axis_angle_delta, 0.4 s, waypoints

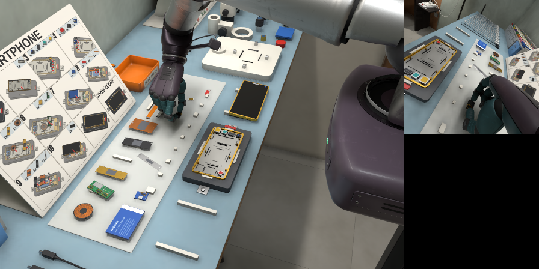R 516 -175 26, -12 1 -99, 4 100 1, 7, tips 18 31 107, 18 62 108, 6 44 64, -10 42 58, -22 42 52. Camera 189 556 674, 25 -71 -66, -94 -34 1

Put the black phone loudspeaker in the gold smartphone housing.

position: -8.2 10.4 1.0; rotation: 0.03 -0.07 1.00 2.4; gripper: 0.0; thumb: 0.1 0.3 -0.2; index: 0.0 -0.3 -0.2; middle: 0.0 0.0 0.0; ring: 0.0 0.0 0.0; little: 0.1 -0.1 0.1
